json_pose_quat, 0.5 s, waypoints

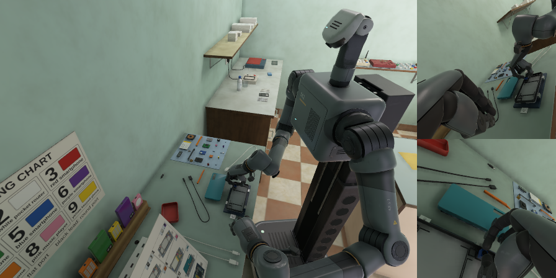R 376 -38 850, -3 2 -100, 84 -54 -4, 0, tips 17 34 108, 25 56 109, 6 45 64, -13 42 57. L 408 284 981, 8 -43 -90, -34 84 -43, 0, tips 16 -41 123, 24 -52 125, 6 -50 124, -13 -52 121. Base. Camera 530 687 1687, -3 -80 -60, -100 6 -3
{"right": {"position": [0.376, -0.038, 0.850], "rotation": [0.018, -0.879, -0.477, 0.009], "gripper": 0.000, "thumb": [0.017, 0.034, 0.108], "index": [0.025, 0.056, 0.109], "middle": [0.006, 0.045, 0.064], "ring": [-0.013, 0.042, 0.057]}, "left": {"position": [0.408, 0.284, 0.981], "rotation": [0.001, 0.176, -0.959, 0.223], "gripper": 0.000, "thumb": [0.016, -0.041, 0.123], "index": [0.024, -0.052, 0.125], "middle": [0.006, -0.050, 0.124], "ring": [-0.013, -0.052, 0.121]}, "base": [0.000, 0.000, 0.000]}

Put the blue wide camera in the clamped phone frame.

{"right": {"position": [0.377, -0.038, 0.844], "thumb": [0.018, 0.041, 0.105], "index": [0.025, 0.051, 0.106], "middle": [0.006, 0.044, 0.064]}, "left": {"thumb": [0.016, -0.043, 0.122], "index": [0.024, -0.050, 0.124]}}
